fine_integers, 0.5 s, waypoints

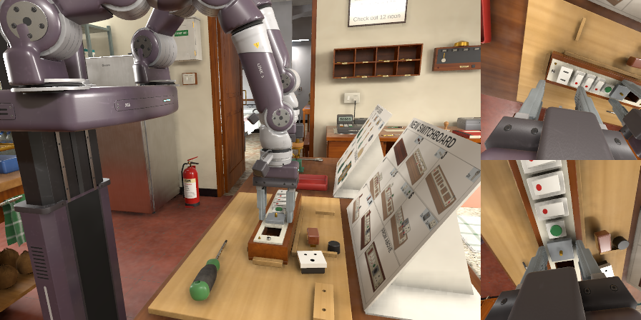R 451 -18 71, -1 -1 -100, 100 -2 -1, 53. L 452 151 142, 0 0 -100, 12 -99 0, 55. Base. Camera 551 -662 363, -26 93 -24, 96 26 -3
45090,-1848,7079,22384,22028,-152,5266,45215,15118,14190,31337,1949,21,5519,0,0,0

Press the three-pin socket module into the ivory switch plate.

48460,-6117,9929,27311,15563,-116,5566,45182,15142,14184,31335,1950,22,5519,-12,3,0
